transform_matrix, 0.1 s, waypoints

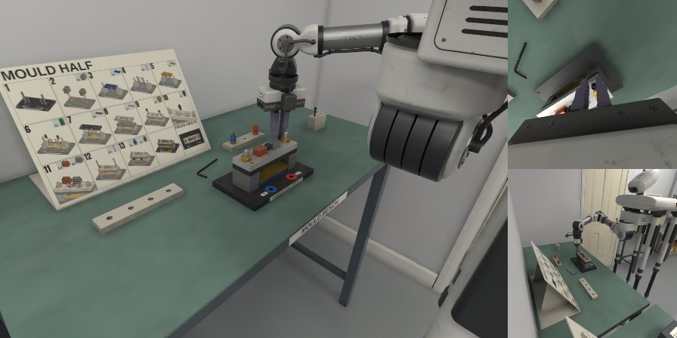R 606 -162 98, 1 0 -100, -34 -94 0, 14. Base. Camera 138 403 418, 60 -62 -51, -70 -71 4
matrix: 0.942 -0.335 0.010 0.606 -0.335 -0.942 0.000 -0.162 0.009 -0.003 -1.000 0.098; gripper: 0.014
base: 0.000 0.000 0.000

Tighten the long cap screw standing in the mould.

matrix: 0.808 0.589 0.001 0.605 0.589 -0.808 0.000 -0.155 0.001 0.001 -1.000 0.098
base: 0.000 -0.001 0.000
